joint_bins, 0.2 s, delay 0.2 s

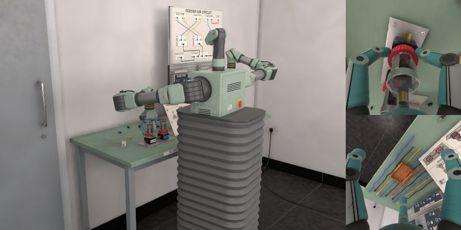R joints 80 106 -58 109 -134 141 130, 236 -579 271, 0 0 -100, 100 3 0, 142, tips 0 -82 147, 71 41 147, -71 41 147. L joints 78 19 -88 104 -137 110 86, 450 34 68, 0 0 -100, 79 61 0, 51, tips 0 33 146, 29 -17 146, -29 -16 146. Torso joints 379. Base. Camera -776 1480 632, 57 -79 -23, -81 -59 0

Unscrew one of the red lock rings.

128 128 128 127 128 128 128 255 128 128 128 128 128 128 128 128 128 127 128 129 127 127 130 138 65 128 128 128 128 128 128 128 128 128 128 128 128 128
